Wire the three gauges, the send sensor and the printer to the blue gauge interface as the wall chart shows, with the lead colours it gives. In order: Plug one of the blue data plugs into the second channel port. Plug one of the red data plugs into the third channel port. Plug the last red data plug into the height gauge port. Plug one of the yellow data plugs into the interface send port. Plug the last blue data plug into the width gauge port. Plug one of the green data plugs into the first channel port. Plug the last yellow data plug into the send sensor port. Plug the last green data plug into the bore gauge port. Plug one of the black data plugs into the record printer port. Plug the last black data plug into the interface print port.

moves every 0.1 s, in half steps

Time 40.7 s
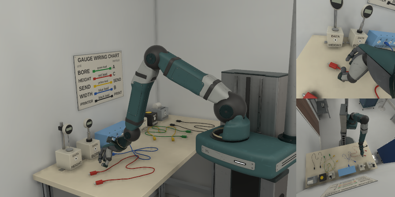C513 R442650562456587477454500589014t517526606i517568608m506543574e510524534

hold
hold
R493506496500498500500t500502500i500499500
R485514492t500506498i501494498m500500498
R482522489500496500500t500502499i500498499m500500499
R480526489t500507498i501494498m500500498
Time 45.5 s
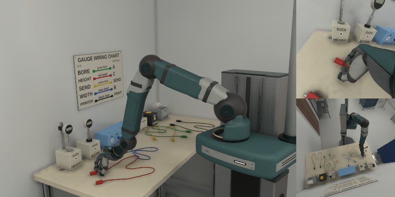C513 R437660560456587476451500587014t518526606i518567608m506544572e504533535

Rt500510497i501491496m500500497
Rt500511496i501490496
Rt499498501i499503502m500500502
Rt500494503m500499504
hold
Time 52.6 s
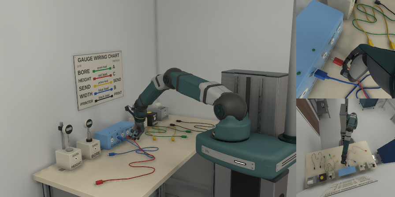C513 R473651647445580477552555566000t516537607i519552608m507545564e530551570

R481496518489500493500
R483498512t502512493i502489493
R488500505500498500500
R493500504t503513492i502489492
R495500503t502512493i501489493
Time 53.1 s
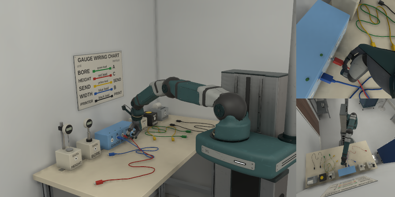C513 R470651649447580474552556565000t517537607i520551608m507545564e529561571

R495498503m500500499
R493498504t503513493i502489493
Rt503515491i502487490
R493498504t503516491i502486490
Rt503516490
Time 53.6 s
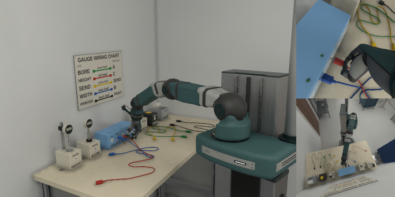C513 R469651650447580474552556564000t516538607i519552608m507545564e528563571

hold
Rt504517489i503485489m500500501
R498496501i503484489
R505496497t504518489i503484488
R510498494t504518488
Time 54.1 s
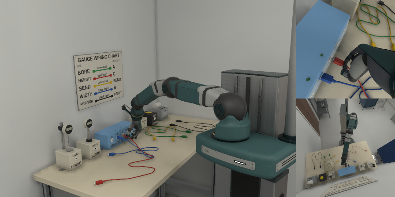C513 R470651649446580474552556565000t516538607i519551608m507545564e528561571

Rt504519488i504484488
R505500497t504516490i503486490m500500499
Rt503512493i502490493
Rt503509495i502492495
Rt502506497i501495497m500500501
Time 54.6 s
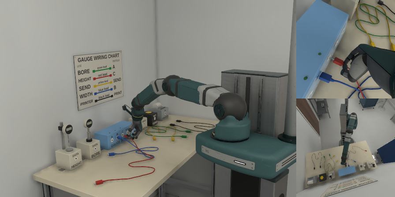C513 R471651649447580474552555565000t516537607i519551608m507545564e529559571

Rt502505497i501496497m500499503
hold
Rt502507497i501494497m499499503
Ri501493496
R498500501504496501500t502508496
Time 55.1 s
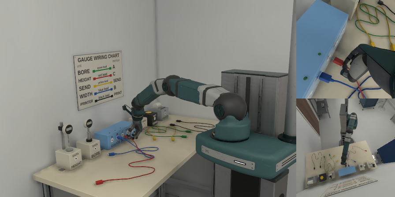C513 R471651649447580474552555565000t516537607i519552608m506543567e529559571

R497498503508492502500i502492495m500501499
R495498503508494502500t502509495
R495498503
R495500503t502510494i501491494m500500499
R495500503500500500500
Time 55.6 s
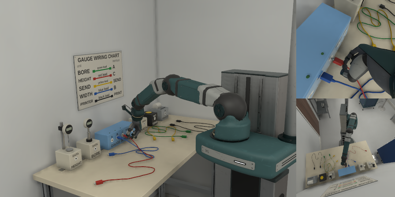C513 R470651650446581475549554569000t517537607i520552608m506544566e529558571

R495500503t502511494i501490494m500500498
R495498505
R495498505t503512493i502489493
Rt503513493
Rt503513492i503488492
Rt503514492
Ri503487491m500500501
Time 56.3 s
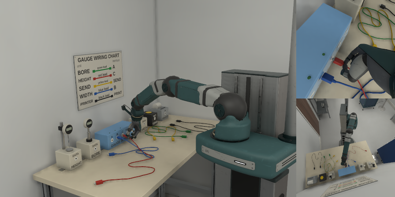C513 R469651650446581475549554569000t516538607i519552608m506544564e528560571

R498490501t503515491
R496482501i503486490
R495482503500498500500t503516490m500500501
R493488504
R492494506t504517490i504484489
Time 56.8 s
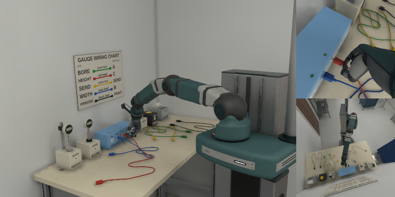C513 R469649650447581475549554569000t516538607i519552609m506544566e528559571

R488494507
R485494509t504518489i504483488
R483496510
R483496510t505519487i504482486m500500499
R488496507
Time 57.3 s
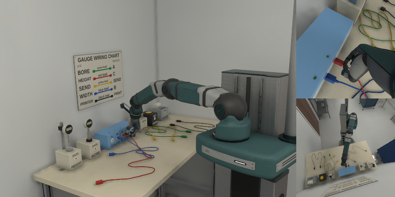C513 R467648651447581474549554569000t514538607i519552609m506544565e528563571

hold
R488496507t506520486i505481485
hold
Rt506521485i505480484m500500499
hold
R490496506t506522485i505479483
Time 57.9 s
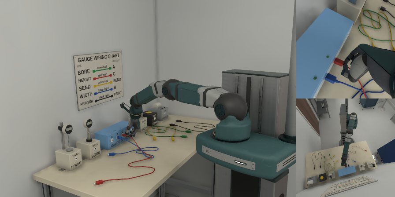C513 R467648651447581474549554569000t514538607i519552609m506544564e528564571

R493496502t506523484m500501499
R496498501
R500498498
R500498498
R500500498
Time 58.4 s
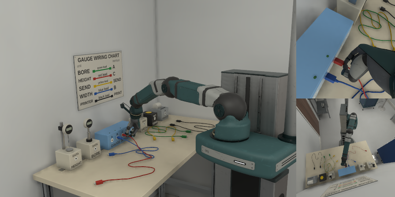C513 R467648651447581475549554569000t514538607i519552609m506545563e528561571

R501500496i505478482
hold
R500498498
hold
hold
R498498500
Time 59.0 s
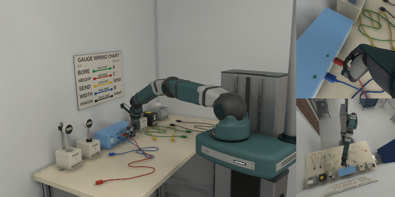C513 R467649651447581475549554569000t515538607i519552609m506545563e528561571

R496498501t506523484
Rt505518487i504483486m500499501
Rt504506496i501496494m500499505
Rt503495499i499508498m500500506
Rt503492501i499510499m500499505
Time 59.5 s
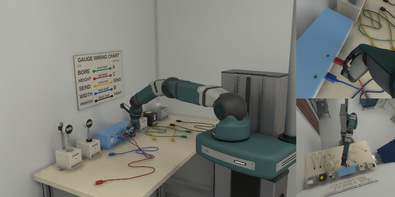C513 R467648651447581475548554569000t517537606i519556607m506544568e528562571

Rt503491502i499510500m500498505
Rt502493501i499505501m500498504
hold
Rt502497500m500501503
R503494503t501500500i500499500m500501501
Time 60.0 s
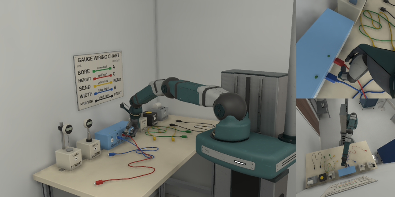C513 R467648651447581475548554569010t519528607i518564608m506543574e528562571

R509486504500502500500t499502500m500501501
R519474505t499503500
R528468503500504500500
R538464495500504500500
R548466481500506500500
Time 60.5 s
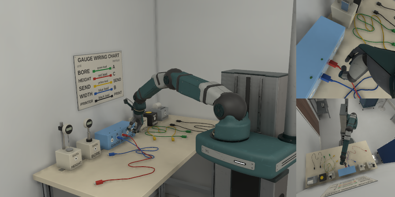C513 R474641651446581477550553568007t518531607i518563608m506543574e531552571

R552468474
R550470471500504500500
R543476476498504500500
R535482482498504500500
R521490489
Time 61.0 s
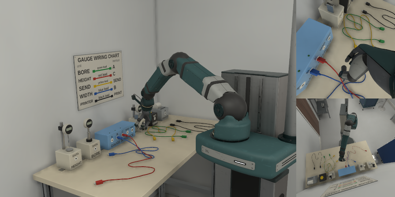C513 R485635645445581479553553566007t518531607i518563608m506543574e536534567

R509496496
hold
hold
R496498484502496500500t500497500i500503500
R490496467504492501500
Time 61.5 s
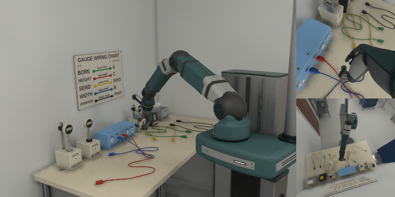C513 R485634643445581479552553567009t518530607i518564608m506543574e537531567

R484494449508486502500
R479494435510482502500
R473494417514478503500
R468496404516472504500
R466498395516470504500
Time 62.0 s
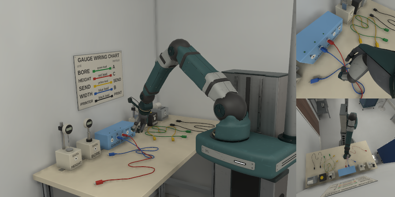C513 R479633623447582477536546582011t518528607i518566608m506543574e535519557

R465498392516470504500
R463498392517468504500
R463500390517468504500
R462500388517468506500
R461500389517466506500
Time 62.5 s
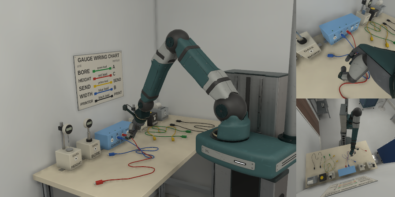C513 R470633595450583476508532594011t518528607i518566608m506543574e532510545

R461500389517466506500
R462500388517466506500
R462500388517464506500
R462502388517464506500
R462512388517464508500
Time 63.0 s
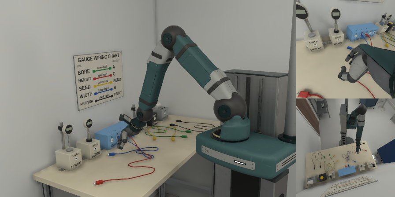C513 R462634567454585474476516596011t518528607i518566608m506543574e527506533

R461524389515466508500
R465542401515468508500
R469554410513472507500
R475556426511476507500
R480550441507482506500
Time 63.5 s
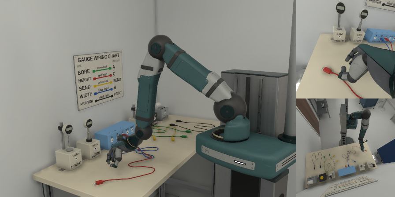C513 R454645545456585472451503587011t518528607i518566608m506543574e514514527

R486538457505488505500
R491526469503492503500
R496514483501494502500
hold
R499502498500500500500
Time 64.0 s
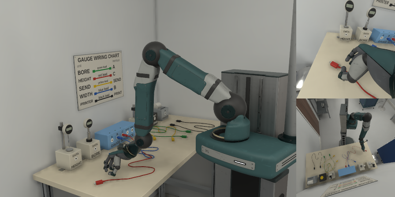C513 R453650539455585472446500584011t518528607i518566608m506543574e508520526

R500500500
R500500500
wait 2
R489510495500498500500
R480522491500496500500
R478532490500496500500
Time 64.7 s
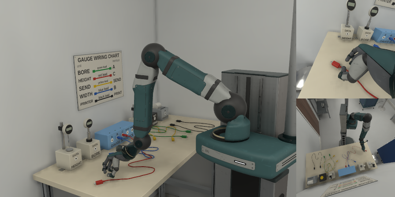C513 R451652538456585471445500584011t518528607i518566608m506543574e506523526

R481536493
R489534495
R497530497
R500518500
hold
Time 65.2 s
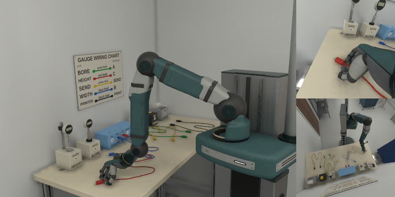C513 R448660537456585470444500583011t518528606i518566608m506543574e502530526

Rt499505500i500495500
hold
hold
Ri500496500
Ri500496500
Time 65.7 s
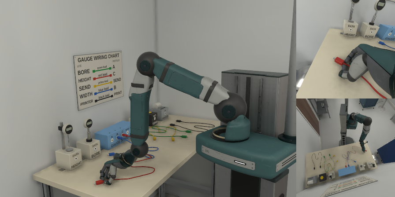C513 R448660537456585470444500583004t518533606i518561607m506543574e502530526

Rt499502500i500496500
Rt499503500i500496500
Rt499503500i500496500
Rt499503500i500496500
Rt499503500i500496500
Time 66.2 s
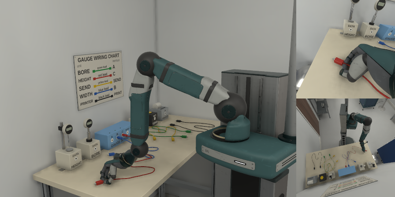C513 R448660537456585470444500583000t518536606i519555607m506543574e502530526

Rt500502499i501498499
Rt501511494i502490494m500500498
Rt502519488i504483488m500500497
Rt502521487i504481486m500500497
R500500500m500500497
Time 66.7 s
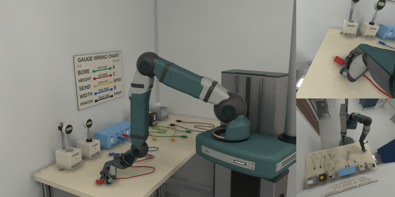C513 R448660537456585470444500583000t518538605i519553607m507543571e502530526

R500492500t502518489i504483489m500500497
R500480500m500500497
R500464498t501514492i503486492m500500497
R500452498t501511494i502490494m500500497
R500452500t501510495i502490495m500500497
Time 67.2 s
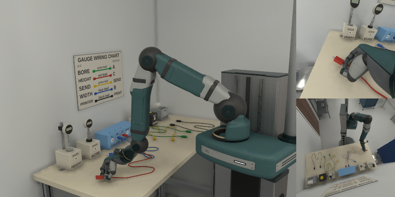C513 R448653537456585470444500583000t518538606i519553608m507544567e505524525

R500458500i502490494m500500497
R500474500
hold
Rm500501499
hold
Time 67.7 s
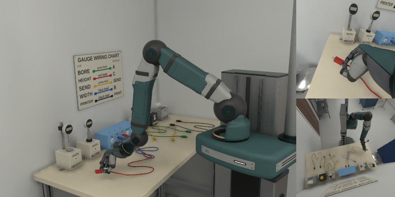C513 R448647538456585470444500583000t518538606i519553608m507544563e508519524

R498500500
R495494505494504499500
R491488512488512497500
R487480519480520497500
R483474527474526496500
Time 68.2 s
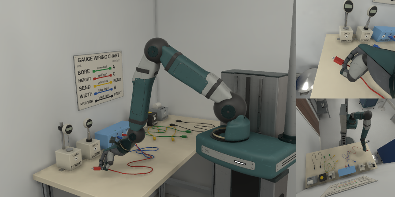C513 R446644540454582466453510588000t518538606i519553608m507545563e510517524

R479468534470532495500
R476464537467538494500
R474468539465542493500
R473474541465544491500t501513492i502488492
R473482543467544492500t502515491i503486491
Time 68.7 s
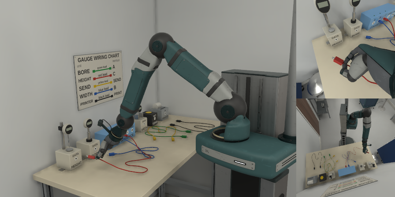C513 R439636549445574460488540591000t518538606i520553608m507545563e515512525

R473490541467544490500t502517489i503484488
R473500541469546490500t502519488i503482487
R471508540471546491500t503521485i505481485
R465524543473544491500t503522485i505480485
R460536546478540490500
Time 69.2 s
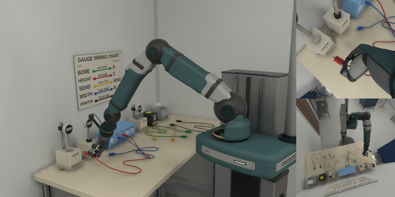C513 R430639560436569466527562574000t518538606i519552608m507545563e511518529

R461548540485526494500
R466550529494512499500
R475542518
R483530512
R492516508t503520486i505481486m500501499
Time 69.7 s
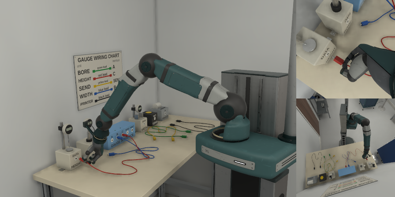C513 R422649566434569468534564568000t518539606i519552608m507545563e504532533

Rt502517489i504484489
Rt501513492i502488492m500501498
Rt501511494i502490494m500500499
hold
Rm500500501
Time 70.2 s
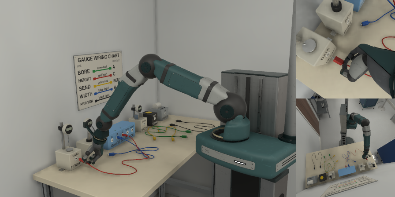C513 R422650566434568468534564569000t518538607i520552608m507545561e504532533

hold
hold
R493504504499500498500
R487506509499498496500
R487506511499498496500
R487502509
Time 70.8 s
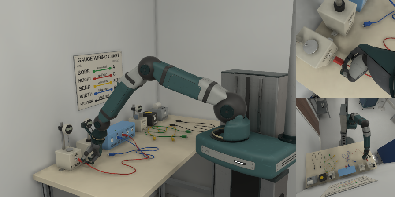C513 R421651567436570467535564568000t518538607i519552608m507546562e503535534

R492500506
R493500502
R495498503
R495498503
R495498505
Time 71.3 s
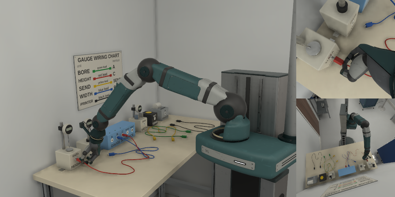C513 R419650568436570467535564568000t518538607i519552608m507546562e503536534

R493500504
Rt502513492i502487491
Rt503516490i503485489
Rt503518489i503484488
Rt503520487i504482486
R498496501t504522484i505480484
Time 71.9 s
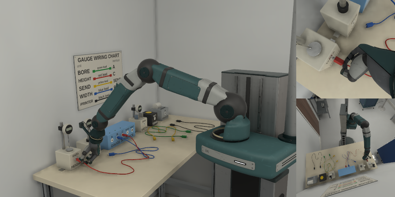C513 R418651569436570467535564568000t517538607i519552608m507546562e502537535

R498490501
R495484503
R495484503
R493490504
R488492507
